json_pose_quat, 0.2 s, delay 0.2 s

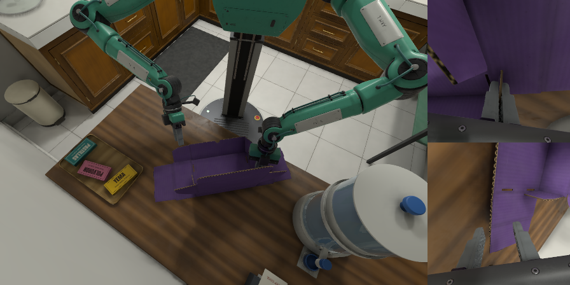R 555 -228 99, 57 20 -80, 64 51 58, 40. L 615 105 38, 39 -2 -92, 3 100 -1, 2. Base. Camera 910 -56 806, -46 -4 -89, -14 99 3
{"right": {"position": [0.555, -0.228, 0.099], "rotation": [0.217, 0.437, 0.842, 0.229], "gripper": 0.040}, "left": {"position": [0.615, 0.105, 0.038], "rotation": [0.201, 0.015, 0.980, -0.009], "gripper": 0.002}, "base": [0.000, 0.000, 0.000]}

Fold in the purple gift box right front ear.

{"right": {"position": [0.550, -0.256, 0.092], "rotation": [0.186, 0.549, 0.773, 0.259], "gripper": 0.044}, "left": {"rotation": [0.201, 0.016, 0.979, -0.006], "gripper": 0.001}}
